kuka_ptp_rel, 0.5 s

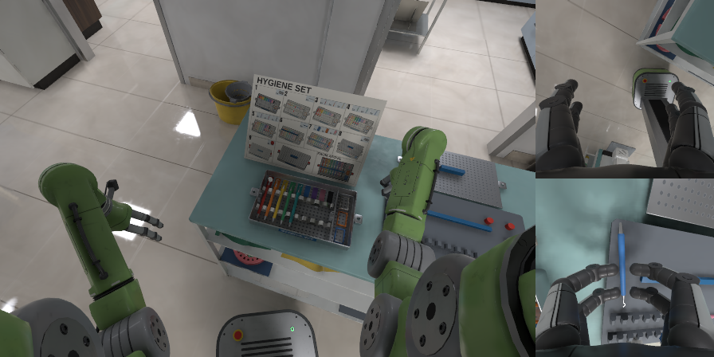R joints 31 0 47 53 129 120 -149, 462 -472 911, -4 -17 -98, -24 -96 18, 13, tips 18 -15 131, 18 14 131, -18 14 131, -18 -14 131. L joints 25 -35 73 76 63 -151 128, 382 334 988, 0 0 -100, 0 -100 0, 126, tips 18 74 147, 18 -74 147, -18 -74 147, -18 74 147. Torso joints 810. Base. Head -6 57. Camera 102 -8 1643, 54 -5 -84, -10 -100 0

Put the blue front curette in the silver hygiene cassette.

R: PTP_REL {A1 0.16, A2 -0.06, A3 -1.94, A4 0.25, A5 1.54, A6 -2.65, A7 1.64}
R: GRIP(13.4)
